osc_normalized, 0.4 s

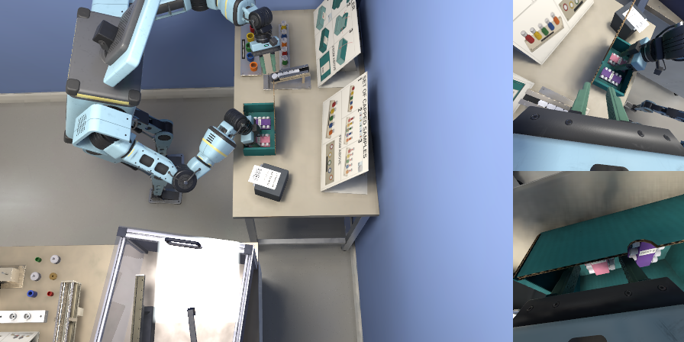R 589 -133 828, 39 2 -92, 1 100 2, 70. L 644 77 1038, 13 -59 -80, -96 -26 4, 30. Base. Camera 656 -1003 2686, -4 36 -93, 100 -1 -5

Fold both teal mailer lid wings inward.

[-0.033, -0.018, 0.502, 0.001, -0.005, 0.042, 0.45, 0.097, 0.207, -0.120, -0.059, -0.064, -0.374, 0.45, 0.000, 0.000, 0.000]
